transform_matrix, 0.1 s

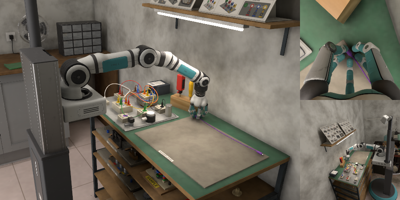R 805 -27 27, 10 16 -98, 5 -99 -15, 27, tips 0 -21 146, 21 -7 147, 13 17 147, -13 18 146, -21 -7 147. Base. Camera -358 -1290 817, 50 78 -38, 85 -53 2
matrix: 0.994 0.048 0.098 0.805 0.032 -0.987 0.157 -0.027 0.104 -0.153 -0.983 0.027; gripper: 0.027; thumb: 0.000 -0.021 0.146; index: 0.021 -0.007 0.147; middle: 0.013 0.017 0.147; ring: -0.013 0.018 0.146; little: -0.021 -0.007 0.147
base: 0.000 0.000 0.000

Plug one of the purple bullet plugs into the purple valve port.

matrix: 0.994 0.048 0.096 0.805 0.032 -0.987 0.155 -0.023 0.103 -0.151 -0.983 0.024; thumb: 0.000 -0.022 0.146; index: 0.022 -0.007 0.146; middle: 0.012 0.018 0.147; ring: -0.013 0.018 0.147
